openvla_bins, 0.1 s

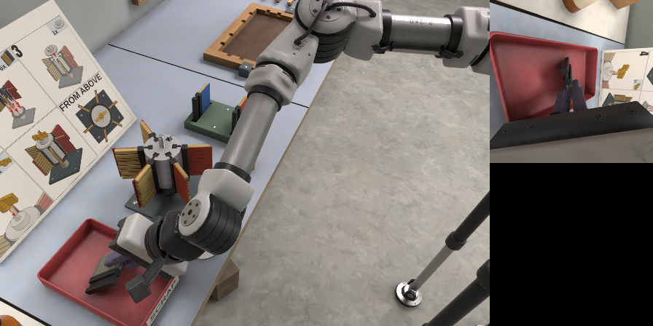R -209 161 651, -73 36 58, -66 -57 -49, 7. Camera 654, 4 -67 -74

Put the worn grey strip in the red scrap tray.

128 128 128 128 128 128 110
